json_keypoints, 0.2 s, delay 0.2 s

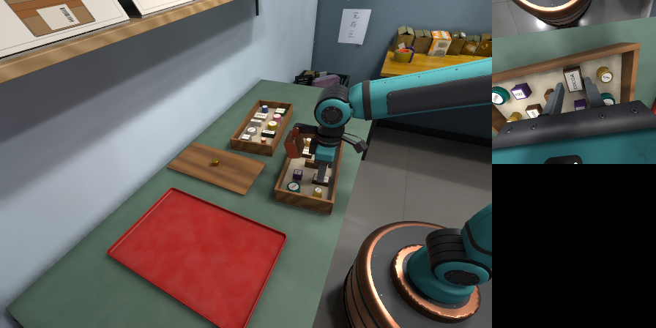R 493 -70 60, 0 0 -100, 17 98 0, 39. Base. Camera 574 490 584, 20 -72 -66, -98 -20 -7
{"arm": {"points": [493.8, -70.2, 180.3, 488.2, -98.9, 60.2, 498.4, -40.9, 60.3]}, "base": [0.0, 0.0, 0.000]}

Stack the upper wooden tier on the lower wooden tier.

{"arm": {"points": [508.0, -106.9, 228.0, 502.4, -135.6, 108.0, 512.6, -77.6, 108.1]}}
